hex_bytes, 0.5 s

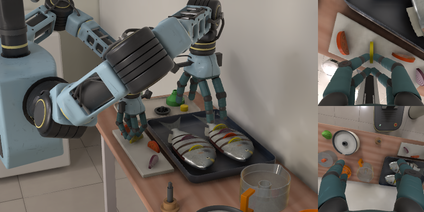R 96 506 1147, 0 100 0, -51 0 86, 112, tips 19 -66 131, 19 66 131, -19 66 131, -19 -66 131. L -90 764 1513, 0 100 0, 74 0 -67, 3, tips 19 10 131, 19 -9 131, -19 -6 130, -19 6 130. Base. Camera 808, 0 40 91, 100 0 0

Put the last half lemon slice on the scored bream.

8008008008008008000008008008008008008008008008008008008008A38C25848047FF941FFF800800800800800800800800800800800800800800800
